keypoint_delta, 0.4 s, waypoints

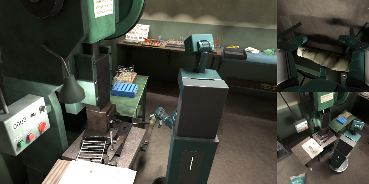R 202 1154 1550, -18 93 32, -65 14 -75, 100, tips 0 -57 152, 49 29 152, -52 30 152. Base. Camera 1754, 1 47 88, 100 -3 0

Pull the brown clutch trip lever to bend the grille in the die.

R480455488486504481516497515t500500500i500500500m529483496 B500500500
